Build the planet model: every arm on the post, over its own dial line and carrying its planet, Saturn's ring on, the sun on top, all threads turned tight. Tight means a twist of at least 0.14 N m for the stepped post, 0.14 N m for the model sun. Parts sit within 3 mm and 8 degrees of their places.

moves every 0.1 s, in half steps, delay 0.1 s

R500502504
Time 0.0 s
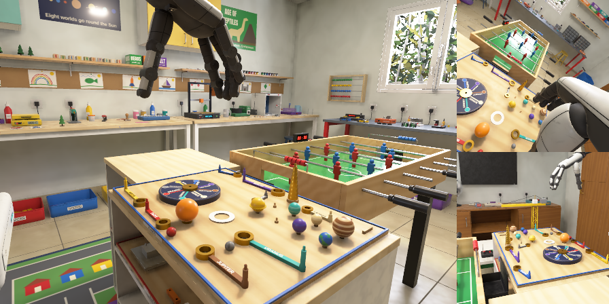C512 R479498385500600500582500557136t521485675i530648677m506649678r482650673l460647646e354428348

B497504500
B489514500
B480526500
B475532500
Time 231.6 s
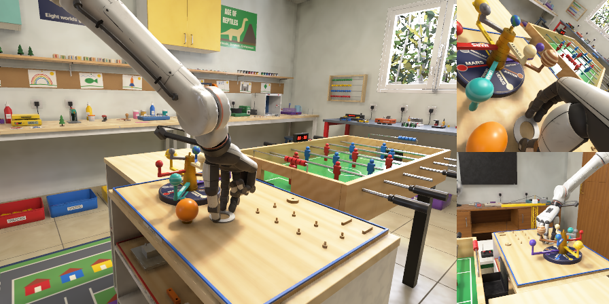C512 R497572413500600500542500591042t521535677i534596678m509600678r486557594l470555584e408444366

Rt500502499
Rt501511497i499493498m500495499r500500498l500500499
Rt502521494i498487497m500491497r500500496l501500496
R500506502t502530492i498483496m499487496r500500496
Rr500500496l501501496
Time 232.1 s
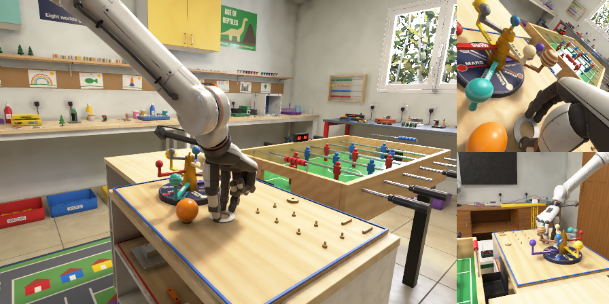C512 R497572413500600500543500591039t521537677i534596679m509599678r486557591l470556582e408444366

Rr500500496l501501496
Rt505529491r499500496
Rr499501496l500501497
R500504502r500501496l500501497
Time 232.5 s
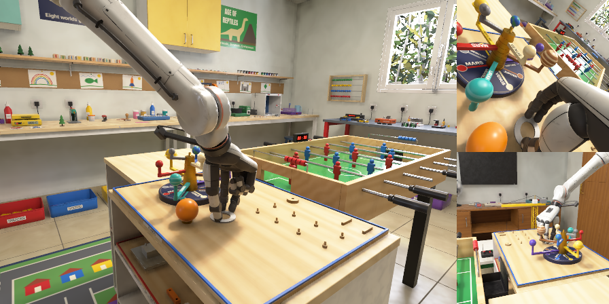C512 R497572413500600500542500591038t518538677i535595679m509600678r486557586l470557577e408444366

R500492502
R500472502r500501497l500501497
R502440504
R502414504r499502498l500501498
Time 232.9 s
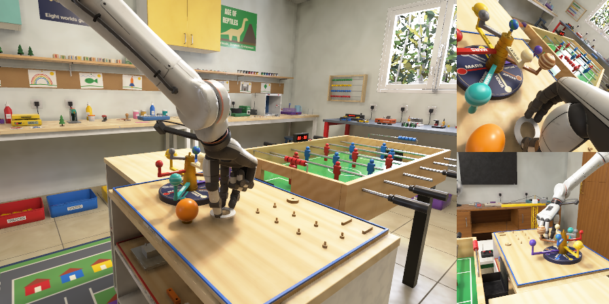C512 R497567413500600500542500591038t518538677i535594679m509600678r486558582l470558574e407443366

R502390504
R497378508
R483386528500498502500r500502498l500501499
R464410554
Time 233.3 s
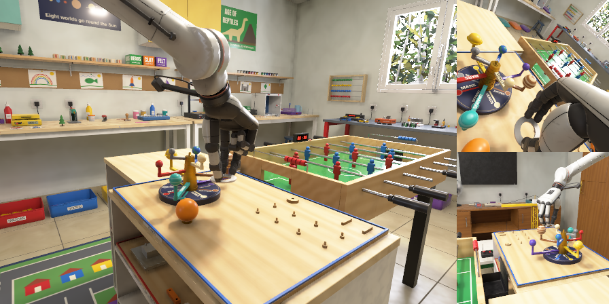C512 R496543414501600500542499591037t517538677i535594679m509600678r486560580l469559573e396436364

R447444583498496502500
R433470601498494502500
R426490607500492502500
R426496609
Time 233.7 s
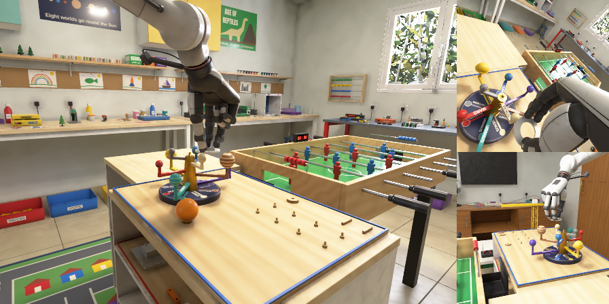C512 R484532432500600499539500592037t517538677i535594679m509600678r486561579l469560572e386432367

R426500609502494500500
R426500609502492500500
R426502607500492502500
R426504609502494502500
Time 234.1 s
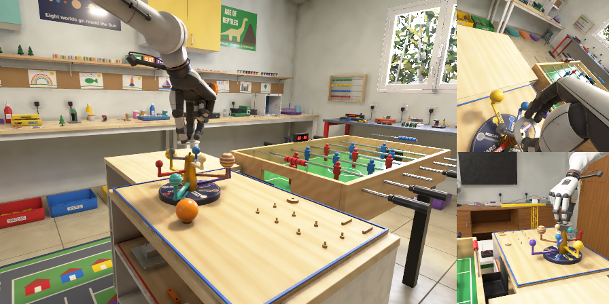C512 R467531455500600499535501594037t517538677i535594679m509600678r486561579l469560572e380431371

R428516605502494500500
R438528592502494500500
R459538560
R483540530
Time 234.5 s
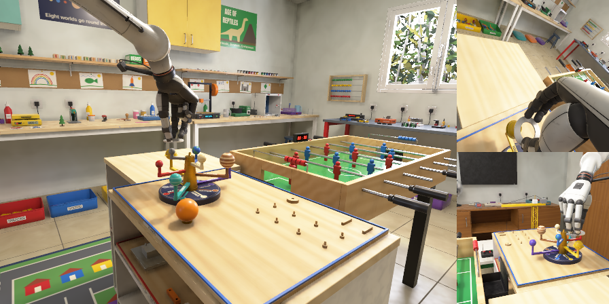C512 R453535475500600499531501595037t517538677i535594679m509600678r486561579l469560572e379432378

R497528512
hold
R500504502
hold
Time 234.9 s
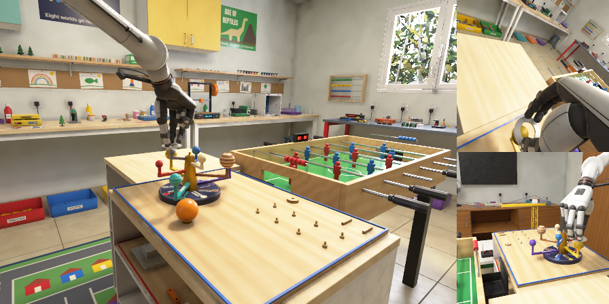C512 R452539478500600500531500595037t517538677i535594679m509600678r486561579l469560572e380433380

hold
hold
R502514502502500502500
R500524502
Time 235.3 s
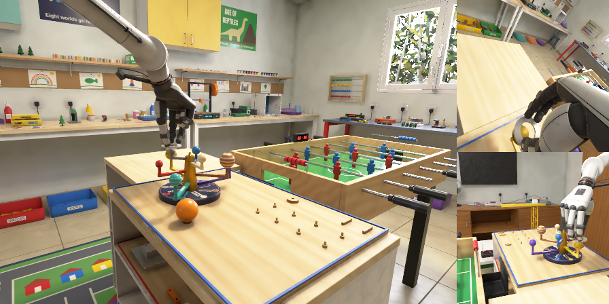C512 R451539478500600500531500595037t517538677i535594679m509600678r486561579l469560572e380433380

R500530502500500502500
R502526502
R502522502
R500518502
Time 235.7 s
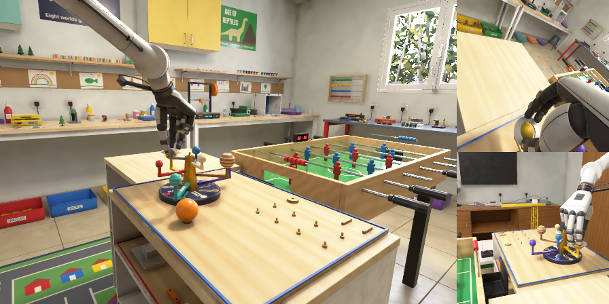C512 R451545477499600501531500595037t517538677i535594679m509600678r486561579l469560572e382434382

R500512504
hold
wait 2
Rt506525493i497488496m500489496r499500501l501499501
Rt505509497i498499498m500498498r499500504l501498505
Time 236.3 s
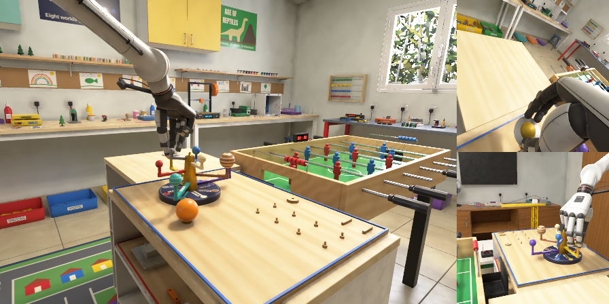C512 R451546477499600501531500595037t517538677i535594679m509600678r486561579l469560572e382434382

R502504502t504491499i500511499m500507499r500497511l502497510
Rt503484500i500515500m500511500r500497512l501498506
Rt501482501i500514500m500511501l500499503
Rt500490501i499507500m500505501r500499504l500500502
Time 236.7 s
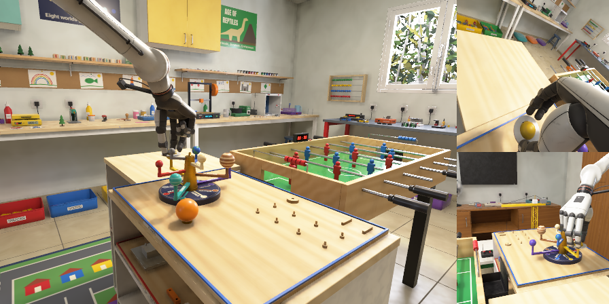C512 R451546477499600501531500595059t521527676i534607678m509608677r486558591l470557580e382434382

Rt500498500
Rl500500502
Rl500500502
R500502502i500499500
hold
Rl501499501
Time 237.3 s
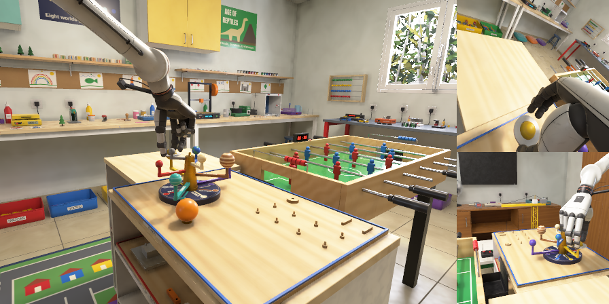C512 R451546477499600501531500595067t521522676i533611678m509611678r486557593l469556583e382434382

R502496502
R500482502
R502458500
R503436494
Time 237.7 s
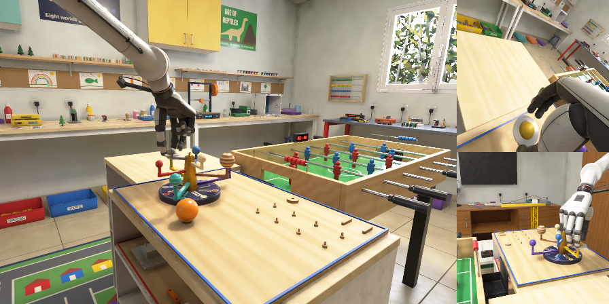C512 R451544477499600501531500595067t521522676i533610678m509611678r486557594l470555584e382434381

R513434469500504500500
R526452430500508500500
R535480401498510502500
R538504392498512502500
